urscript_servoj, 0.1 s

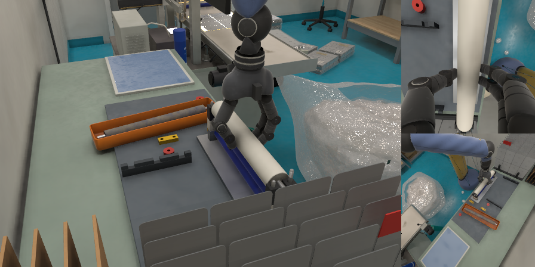R joints 100 68 -124 113 -66 -6 -38, 606 -497 989, 0 0 -100, -99 17 0, 41, tips 0 -32 176, 15 32 178, -15 31 178. Torso joints 902. Base. Camera 1008 55 1442, -39 -74 -54, -88 47 -2
servoj([1.7511, 1.1870, -2.1679, 1.9687, -1.1491, -0.1047, -0.6639])
rq_move(186)
set_thumb([0.000, -0.032, 0.176])
set_index([0.015, 0.032, 0.178])
set_middle([-0.015, 0.031, 0.178])
set_torso([0.902])
set_base([0.000, 0.000, 0.0000])

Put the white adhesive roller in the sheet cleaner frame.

servoj([1.7474, 1.1848, -2.1677, 1.9655, -1.1465, -0.1057, -0.6646])
rq_move(208)
set_thumb([0.000, -0.033, 0.176])
set_index([0.015, 0.031, 0.178])
set_middle([-0.015, 0.030, 0.178])
set_base([0.000, 0.000, -0.0002])
